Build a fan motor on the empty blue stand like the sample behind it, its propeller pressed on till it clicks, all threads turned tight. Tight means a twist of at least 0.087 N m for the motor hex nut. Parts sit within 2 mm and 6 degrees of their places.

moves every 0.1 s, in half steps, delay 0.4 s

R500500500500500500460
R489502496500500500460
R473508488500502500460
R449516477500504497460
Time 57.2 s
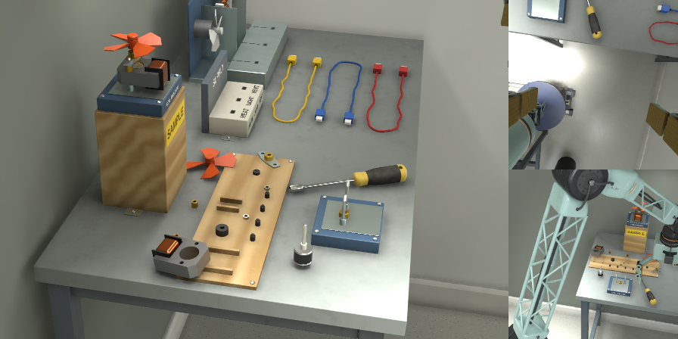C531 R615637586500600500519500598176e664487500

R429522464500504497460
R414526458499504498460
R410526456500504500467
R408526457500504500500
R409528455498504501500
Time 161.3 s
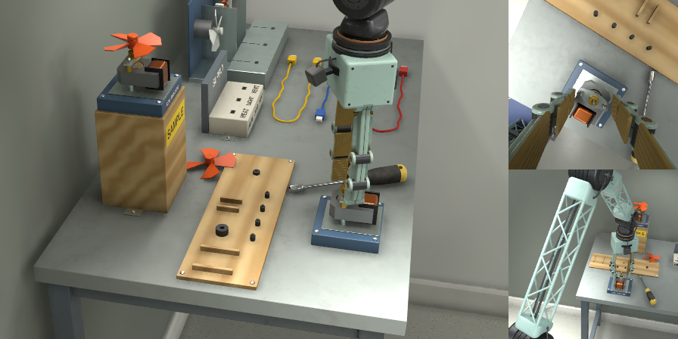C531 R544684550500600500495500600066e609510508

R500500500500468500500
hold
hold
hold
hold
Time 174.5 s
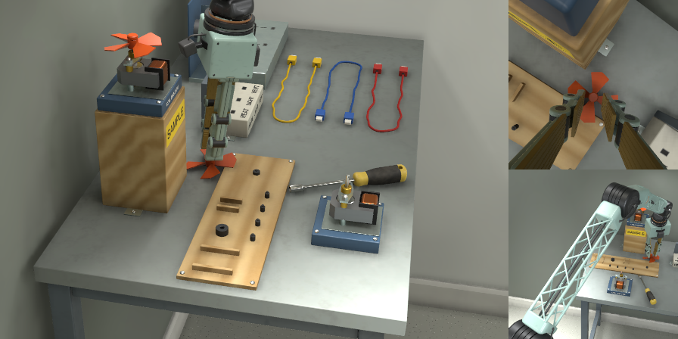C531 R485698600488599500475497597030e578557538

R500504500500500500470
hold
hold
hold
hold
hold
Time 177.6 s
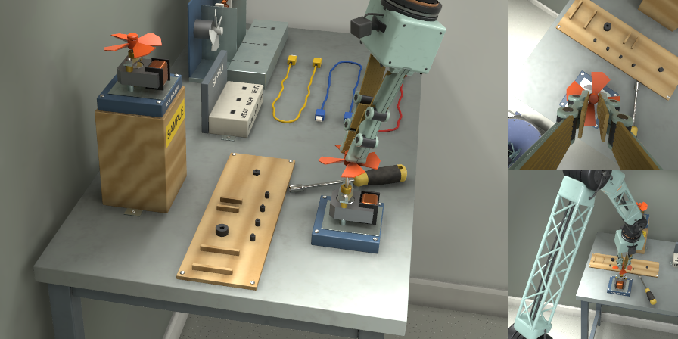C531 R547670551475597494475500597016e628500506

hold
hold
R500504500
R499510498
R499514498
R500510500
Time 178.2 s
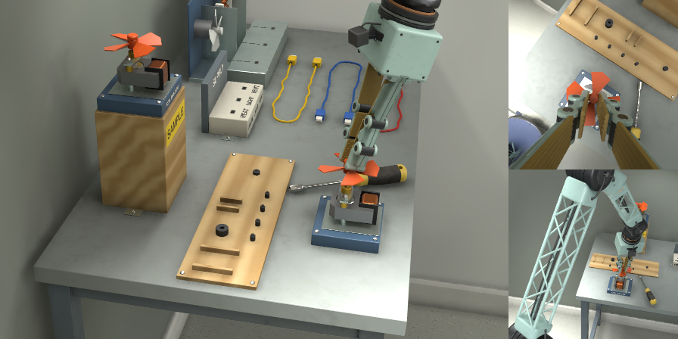C531 R546672551475597494475500597016e627501507

R501506502
hold
R500500500
hold
R500502500
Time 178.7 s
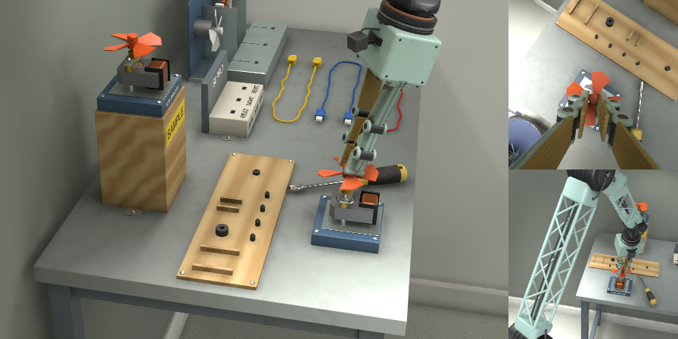C531 R546674551475597494475500597016e626502508

R500510500
R500516500
R500518500
R500514500
R502512499
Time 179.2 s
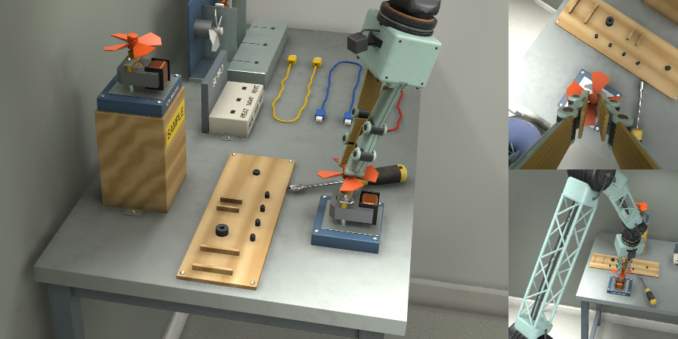C531 R546675551475597494475500597016e625502509

R502518499
R500522500
R499526498
R499532498
R499536498
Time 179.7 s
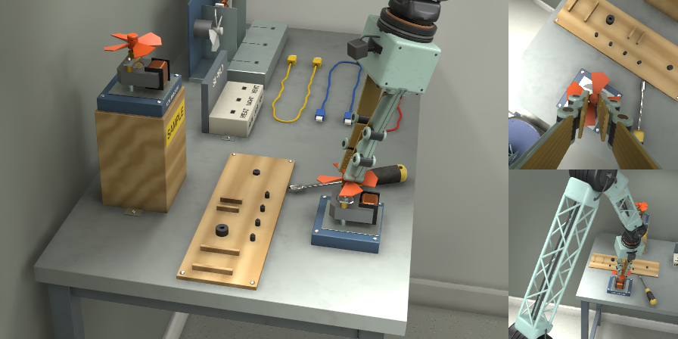C531 R546677551474596494475500597016e624503510

hold
hold
hold
R500528500
R500520500
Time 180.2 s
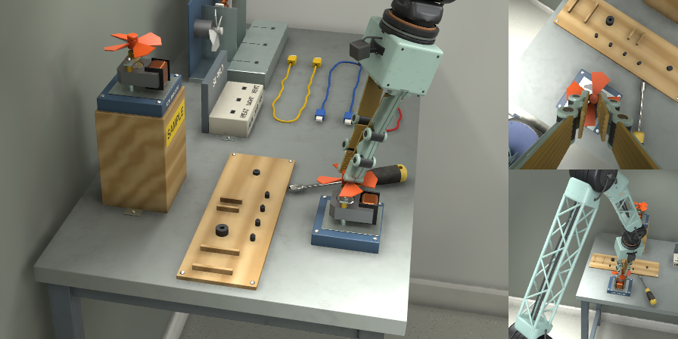C531 R546677551473596493475500597016e624503510

R499514498
R499508498
R499500498
R502496499502500499500
R502494499
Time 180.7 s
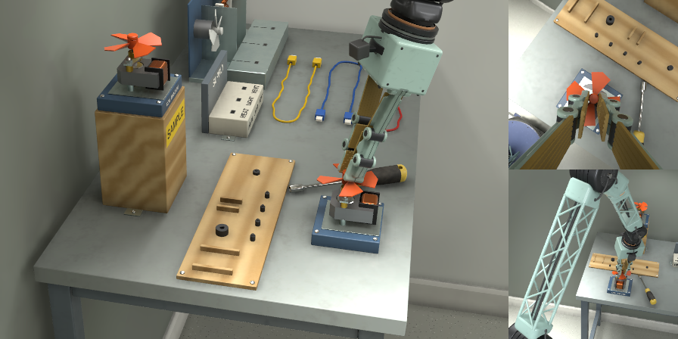C531 R546677551474596493475500597016e624503510

hold
hold
R500502500
R500504500500500500513
hold
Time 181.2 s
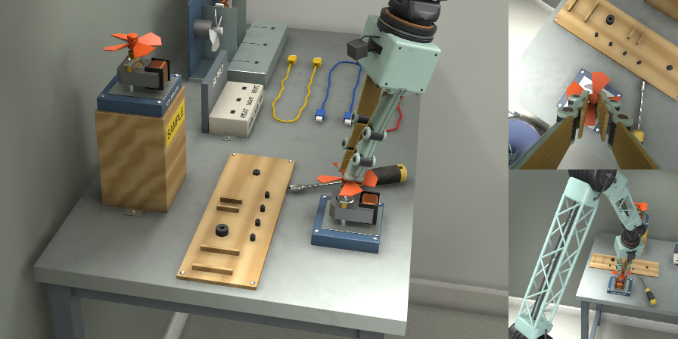C531 R546677551475597494475499597016e624503509

hold
R500502500
hold
hold
R500484500
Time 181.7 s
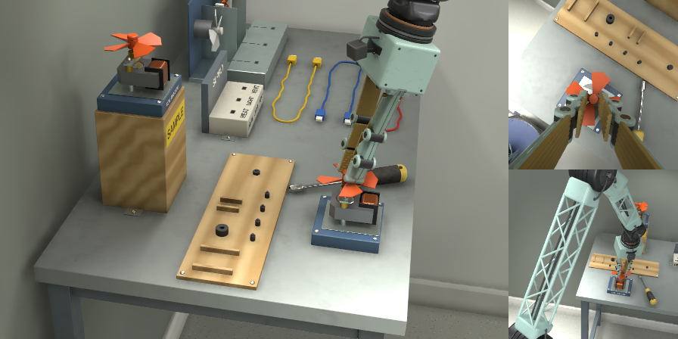C531 R546677551475597494475500597029e624503509

R502462499
R504440499
R507430499500500500520
R518426496
R529424495
R539426492
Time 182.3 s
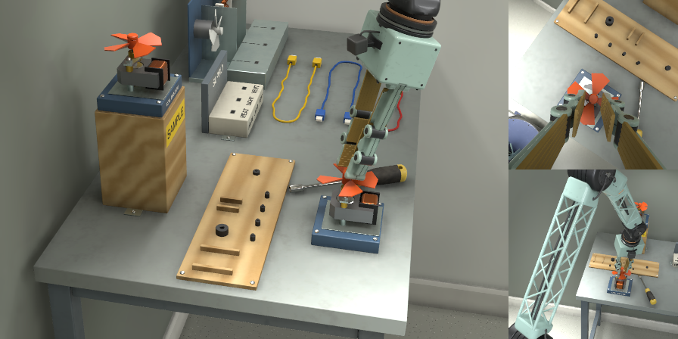C531 R547672551475597494475500597030e628500506

R544432491
R539446492
R529462495
R514482499
R504494499
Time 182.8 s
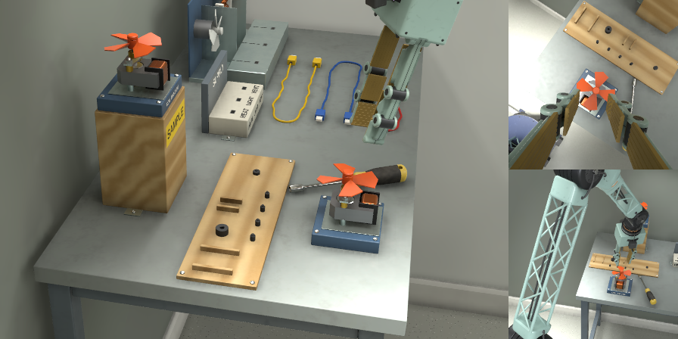C531 R553652549475597494476499597050e643491496

hold
hold
hold
hold
hold
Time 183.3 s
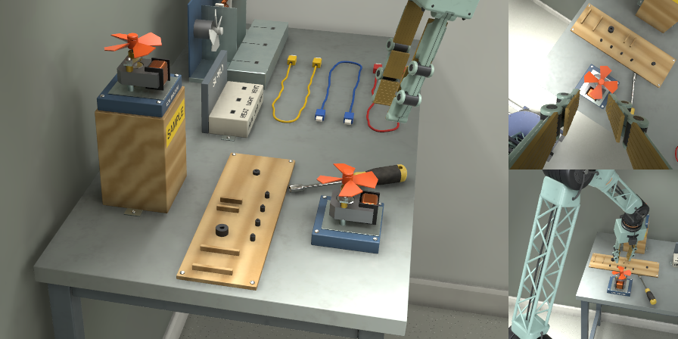C531 R559645548475597494475499597050e648489493

hold
hold
hold
hold
hold
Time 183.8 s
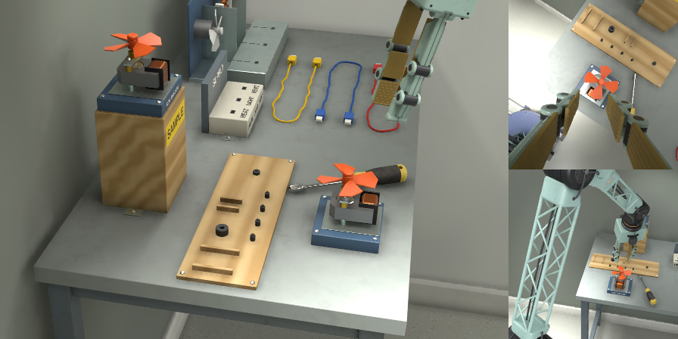C531 R559645548475597494475500597050e648489493

hold
hold
hold
hold
hold
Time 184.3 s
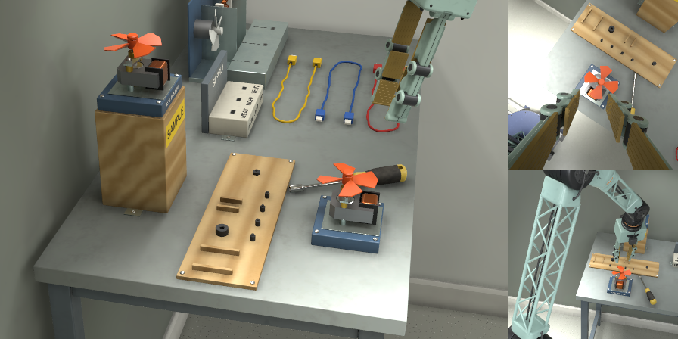C531 R559645548475597494475500597050e648489493

done
